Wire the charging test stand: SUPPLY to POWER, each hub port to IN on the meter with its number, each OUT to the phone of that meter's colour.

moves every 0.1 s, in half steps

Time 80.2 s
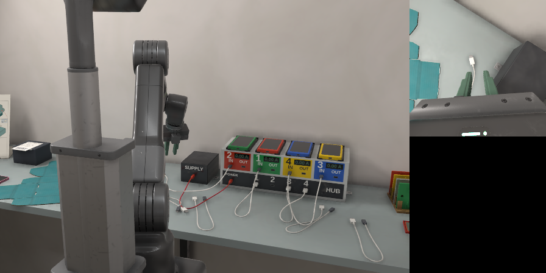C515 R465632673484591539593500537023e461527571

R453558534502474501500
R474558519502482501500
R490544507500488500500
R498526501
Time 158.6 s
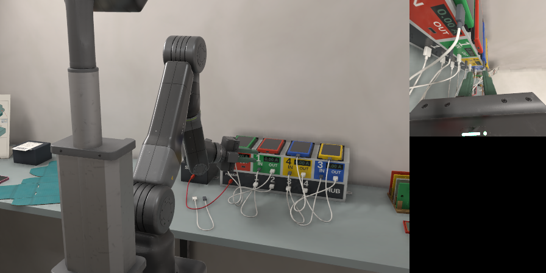C515 R544616619593522528522403503019e486524562

R449494475491538552500
R445496474495538555500
R441500475499536556500
R436508477504526559500
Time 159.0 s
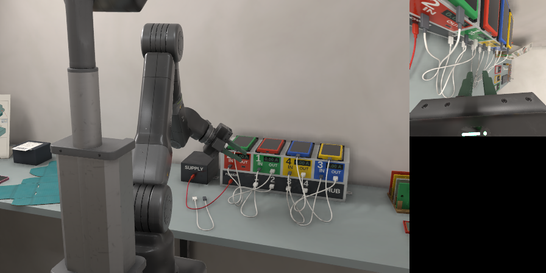C515 R532615614581559504559420495019e471516552

R431518478509516563500
R431528480511502563500
R432536483511490562500
R434540483513482558500
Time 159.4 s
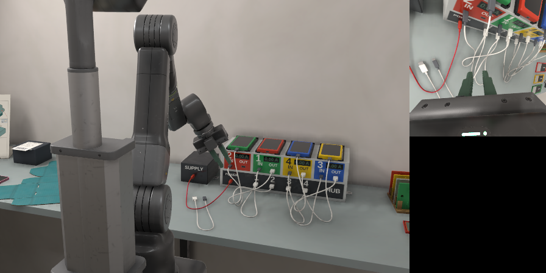C515 R517622610546588511589455491019e468510540

R436542484511476557500
R439548489509474555500
R443560494510476551500
R455568504514482539500
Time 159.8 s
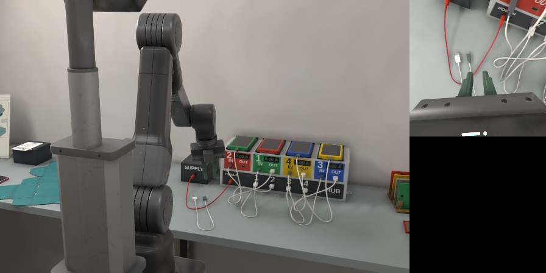C515 R505634609507597524599492506019e471509538

R469572512518488526500
R483560514515494513500
R493542510511498505500
R496520505
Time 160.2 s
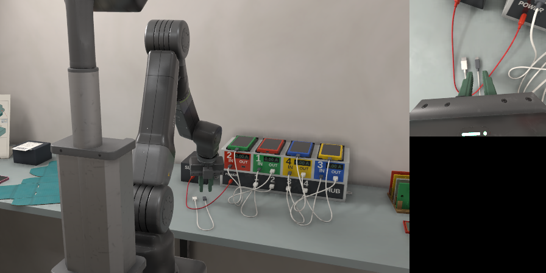C515 R501645612497594534600500510019e475513547

hold
hold
hold
hold
R499510504
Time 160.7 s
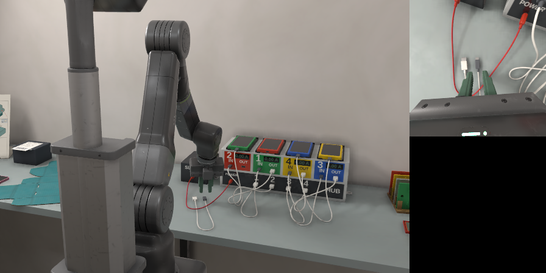C515 R501646612497594534600500510019e475514547

R499520510502498501500
R497532516
R496538520499500502500
R497532518
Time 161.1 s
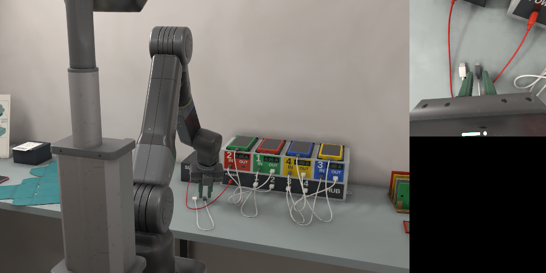C515 R501653616496594534599500511019e477517555

R499522512
R499510504
hold
R500498500
hold
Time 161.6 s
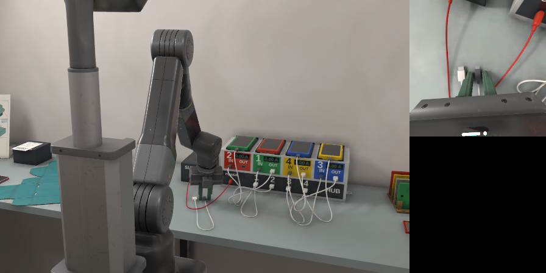C515 R501655617496594534599501510019e477520558

R501500498500500500481
hold
hold
hold
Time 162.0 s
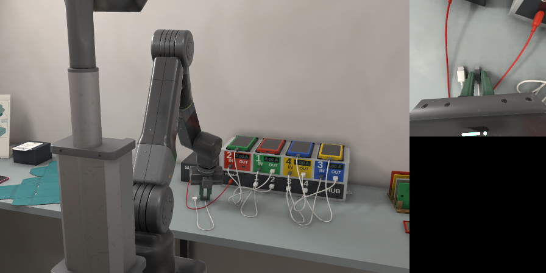C515 R501655617496594534599501510012e477520558

hold
hold
R499496498
R499484498
R499470496502502501500
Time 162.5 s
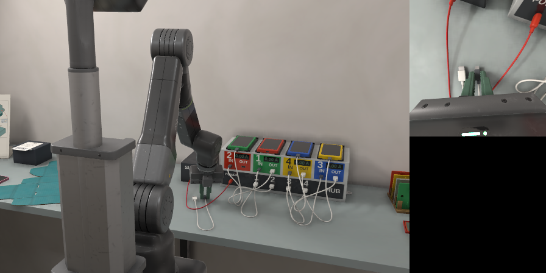C515 R501653617496594534599501510011e477519557

R500448494502504501500
R502428492500506500500
R503412490498506499500
R507404491500508500500
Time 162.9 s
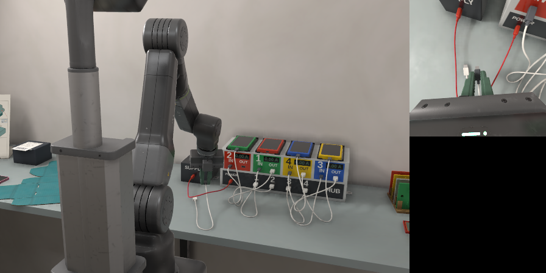C515 R502637616497594534600501506011e474512545

R520402495500510500500
R537406500500512500500
R557420506500514500500
R573436513501516498500
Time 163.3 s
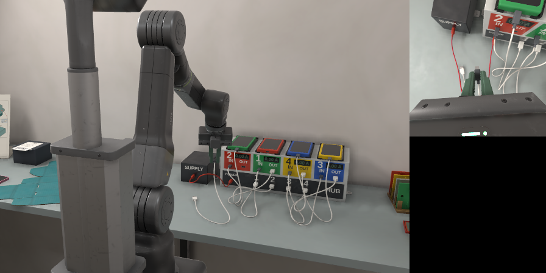C515 R511618616501594535600501496011e472508532

R588458519501518498500
R596474521500520500500
R599490524500520500500
R599498524501518498500
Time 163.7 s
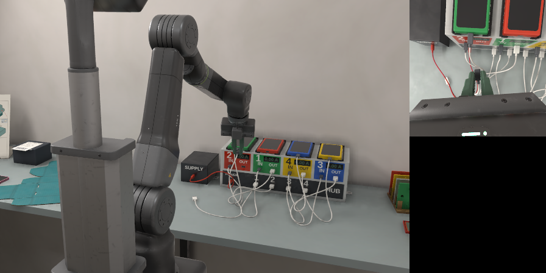C515 R532613621506594534598501482011e479510537

R599500524501516498500
R593500523501516498500
R579504521501514498500
R560506517501512498500
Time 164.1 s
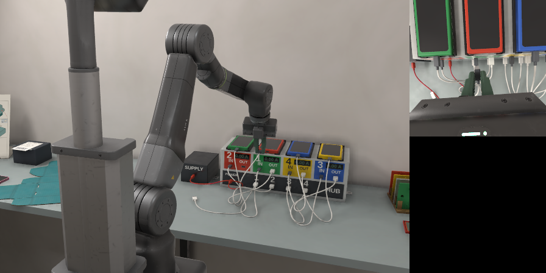C515 R550614626509594533596500472011e489515546

R537510515
R519514514500504500500
R506510508
R501502502
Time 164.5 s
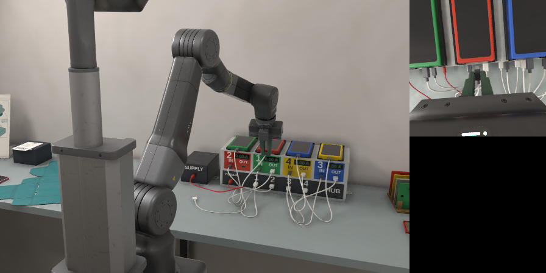C515 R556617629511594532595500468011e493519550

hold
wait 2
R496498499
R494498498
hold
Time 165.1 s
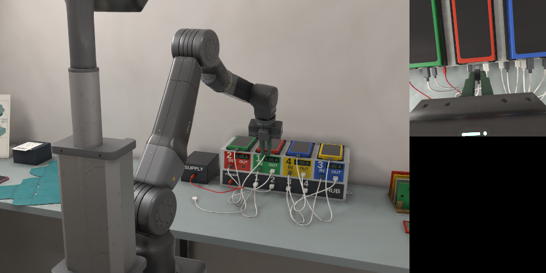C515 R556617629511594533595500468011e493519550

hold
hold
R501498504
R504498509500498500500
R506498516
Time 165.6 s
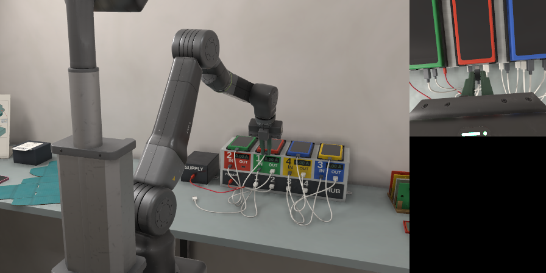C515 R556617630511594533595500469011e493519551

R507498521
R505498524
R507496527
R507498525505500497500
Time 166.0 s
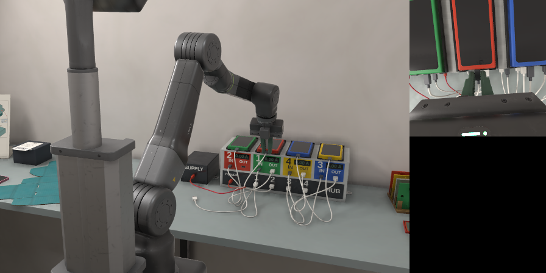C515 R557617633510595530595500469011e495522554

hold
R502498509
R499498498
R497498495
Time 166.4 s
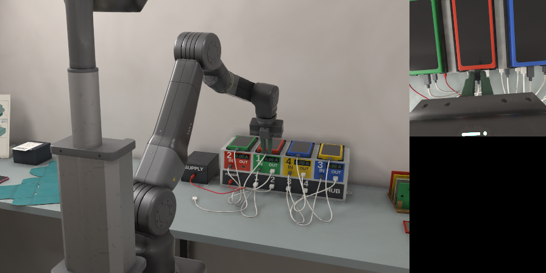C515 R557617633510594532595500469011e494521553

hold
R497496497
hold
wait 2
R499496496
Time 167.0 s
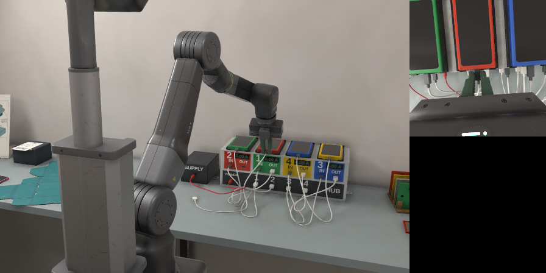C515 R557617633511594533595500469011e494520552

hold
hold
R497496495500500500512
hold
hold
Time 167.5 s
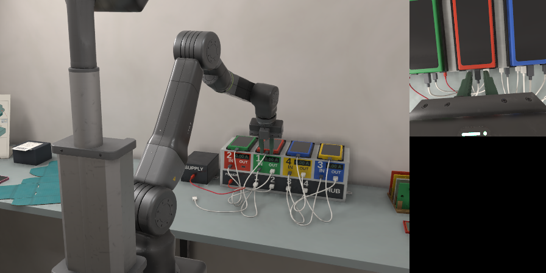C515 R557617632511594533595500469023e494520552

R499496498
R499498498
R495490488
R488478476
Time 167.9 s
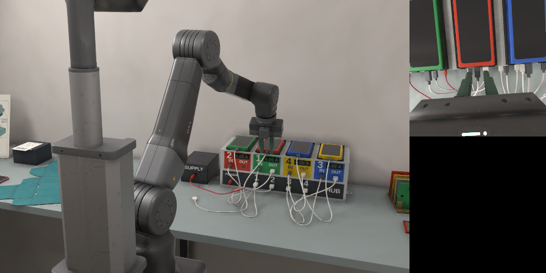C515 R556615630511594533595500469023e493519551

R472468461502496499500
R454470449504492499500
R432490453507490498500
R417514464507488498500
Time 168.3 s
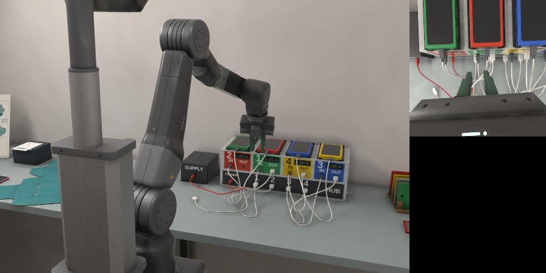C515 R545612621510592537597500475023e486512540

R404530470507484498500
R399534469509482498500
R397536468509482498500
R397536468508484500500
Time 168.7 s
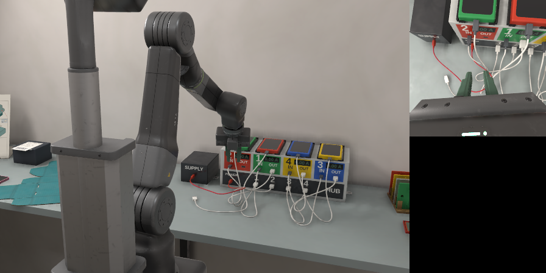C515 R523620615506590544599499487023e477508532

R396536470508484500500
R398538471508484500500
R401546474510482501500
R408556480510482501500
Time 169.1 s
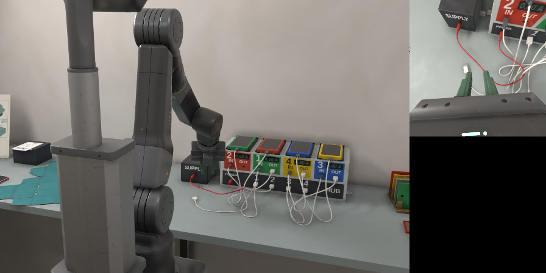C515 R501629609500586551600500500023e471506528

R431568493508484500500
R457574506506486502500
R480562513504490501500
R493540510
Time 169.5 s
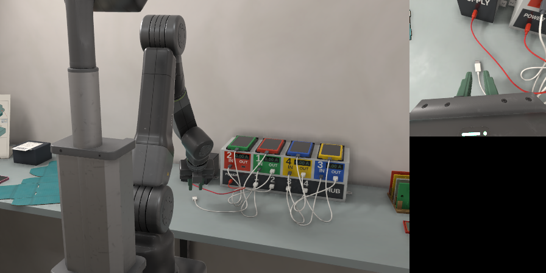C515 R493643611496584554600499508023e473510540

R497518503502498501500
hold
hold
hold
R500500500
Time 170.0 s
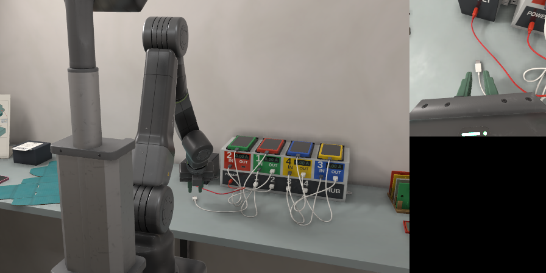C515 R492645611496584554600499509023e474511542

hold
R499504502
R500514506
R501528513499500502500
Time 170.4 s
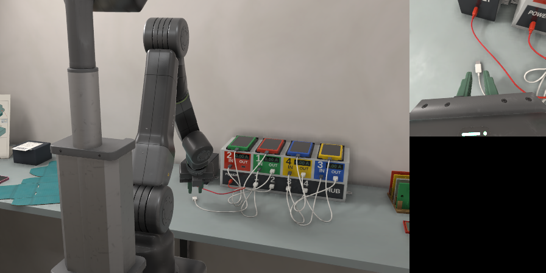C515 R492646611496584554600500509023e475512545

R501538519
R501536519
R499528516
R497518510
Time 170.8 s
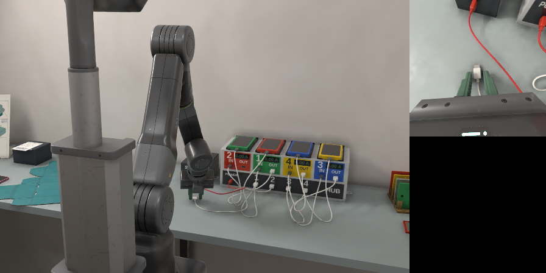C515 R493653616495584554600500509023e478517553

hold
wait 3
R500500500
R502500501
hold
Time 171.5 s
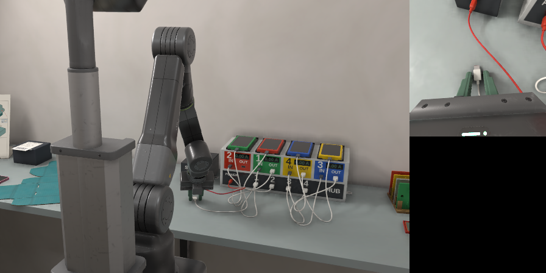C515 R493655617495584554600500509023e479518555

hold
hold
R500502500500498500477
hold
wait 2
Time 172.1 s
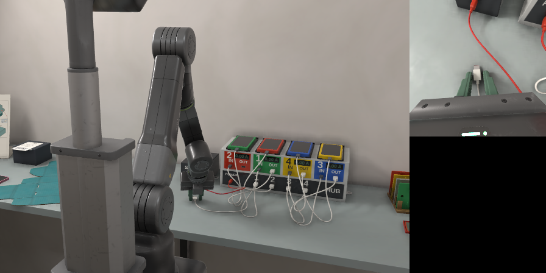C515 R493655617494584554600500510023e479518555

hold
hold
R499494498500502500500
R499484489
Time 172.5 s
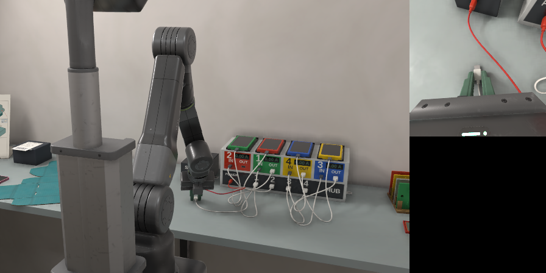C515 R493655617495584554600500509015e479518554

R502464480500502500500
R507442469500506500500
R516426465500510500500
R533416472500514500500
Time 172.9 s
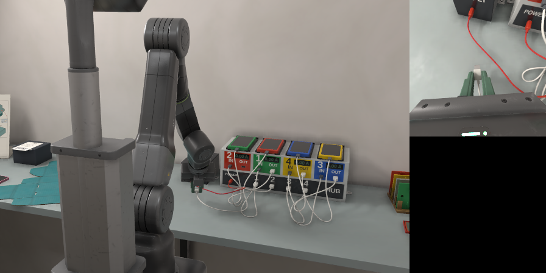C515 R495643611497584554600501505015e474511541

R554422493500518500500
R574442519501522498500
R585466543501524498500
R587486558500524500500
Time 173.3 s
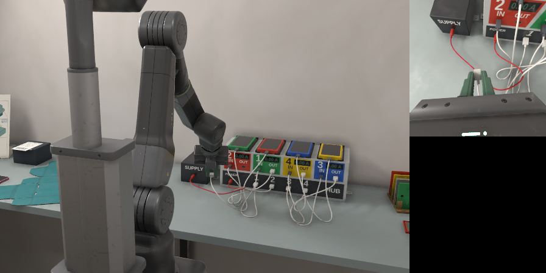C515 R509630614505584554599500490015e474508534

R586498564500522500500
R584502564501520498500
R577502559501518498500
R565504550502516499500
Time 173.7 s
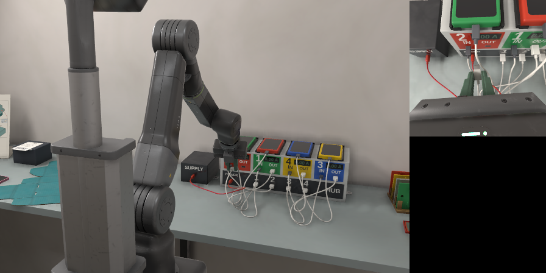C515 R528630628513584552597500475015e481514546

R545510540502512499500
R525516528
R510514515500504500500
R503506505500502500500
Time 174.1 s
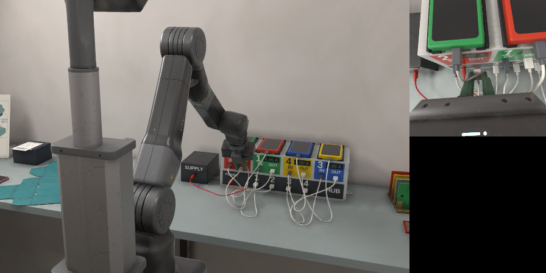C515 R535633635517584552595500469015e485518552

hold
hold
R501496502
R504496507500502500500
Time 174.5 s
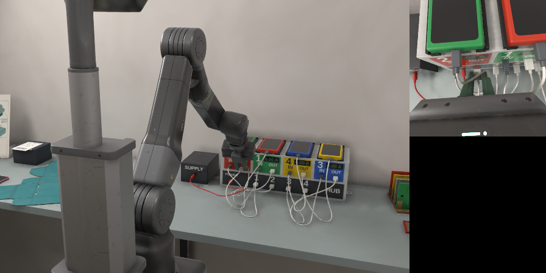C515 R535633635517584552595500469015e485518553

R506498516
R506498523
R507498525
R510498530
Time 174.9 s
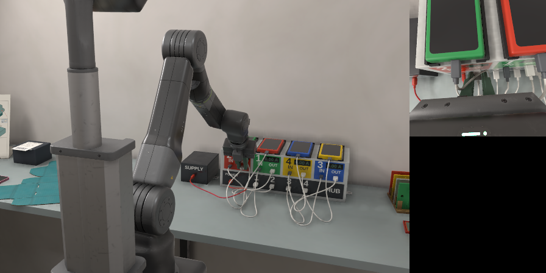C515 R536633638517585551595500468015e486520555

R507498525
R508498523
R503498511
R501498498
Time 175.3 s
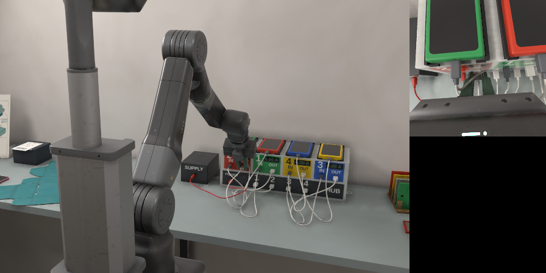C515 R536633638517585550595500468015e486520555

R499498496
hold
hold
R499498498500500500510
R499498498500500500505
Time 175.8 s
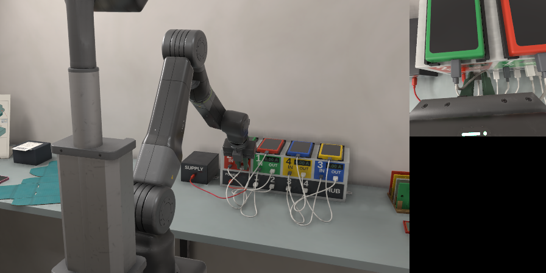C515 R536633638517584551595500468015e486519555

hold
hold
hold
R498498499
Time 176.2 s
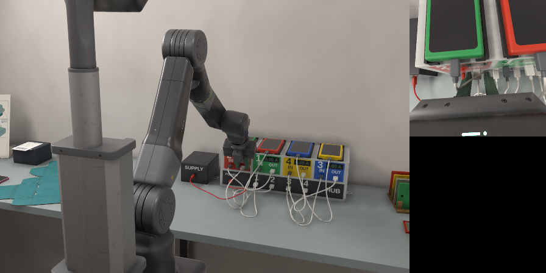C515 R536633638517584551595500468024e486519555

R498498499500500500495
hold
R499496498
R498488491
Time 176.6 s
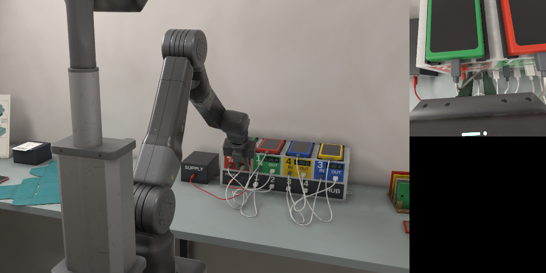C515 R536633638517584551595500468019e485519555

R499476483
R498458472
R495444465
R495432461
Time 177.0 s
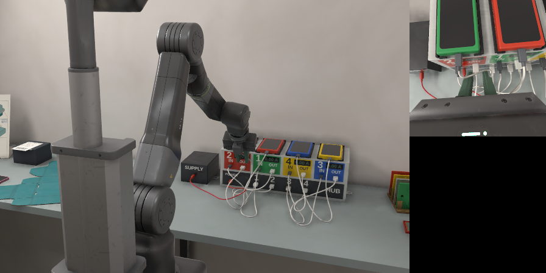C515 R535623632517584551595500468019e483515547

R494426463
R491420466
R490418470
R491422473
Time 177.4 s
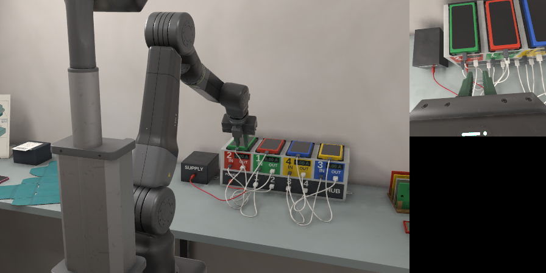C515 R534608626517584552595500468019e477508533

R492432477
R495450482
R495466488
R497482495
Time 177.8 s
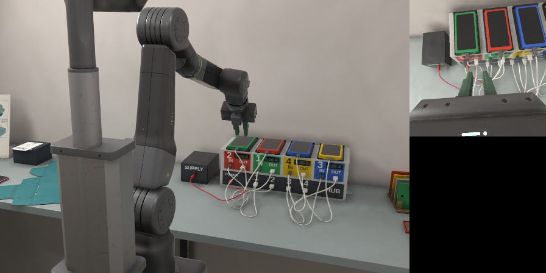C515 R533596622517584551595500468019e474506525

hold
hold
hold
hold
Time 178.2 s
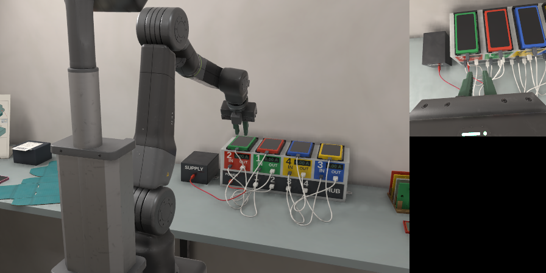C515 R533596622517584551595500468019e474506525

hold
hold
hold
hold
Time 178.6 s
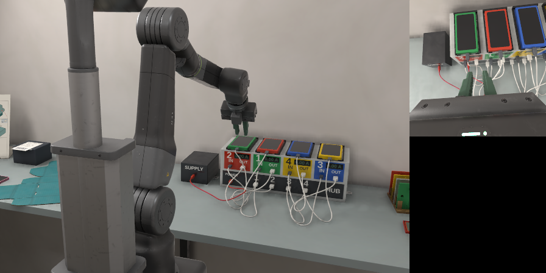C515 R533596622517584551595500468019e474506525

done
